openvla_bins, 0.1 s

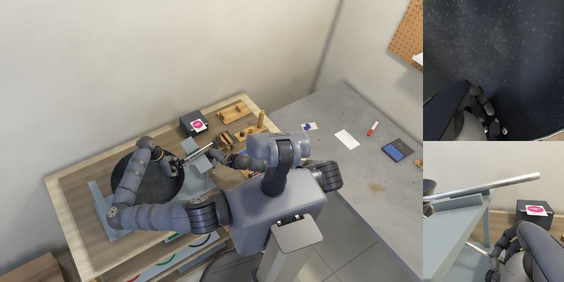R -42 113 1683, -67 54 50, -40 -84 38, 0, tips 18 42 105, 19 56 107, 7 45 63, -11 43 56, -22 42 51. L -146 117 1575, 74 2 67, 17 -97 -16, 4, tips 18 -33 106, 18 -60 108, 7 -44 74, -10 -40 66, -22 -39 60. Base. Camera 1478, 2 -62 -78

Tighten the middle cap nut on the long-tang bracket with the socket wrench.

128 128 128 127 128 127 0 128 128 128 128 128 128 128 128 128 128 128 128 128 128 128 128 128 128 128 128 128 11 128 128 128 128 128 128 128 128 128 128 128 128 128 128 128 128 128 128
